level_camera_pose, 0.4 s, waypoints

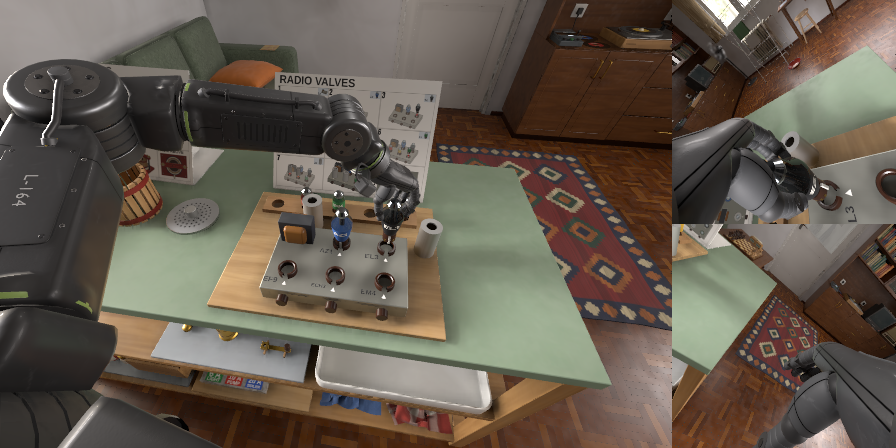R 520 352 52, 0 100 0, 33 0 95, 81, tips 13 -10 103, 18 89 104, 3 90 105, -11 90 102, -24 88 86. L 106 374 388, 0 100 0, -96 0 -28, 36, tips 13 -14 104, 17 -63 105, 3 -63 105, -10 -57 102, -23 -59 92. Base. Head 19 46. Camera 536, 0 72 69, 100 0 0
R630588263500600500533500595081t500500500i500500500m500500500r500500500l500500500 L526593347500600500404500472036t500500500i500500500m500500500r500500500l500500500 B500500500 E500500

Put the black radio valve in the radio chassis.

L526595347500600500404500472021t502473492i500516496m500510497l500499500
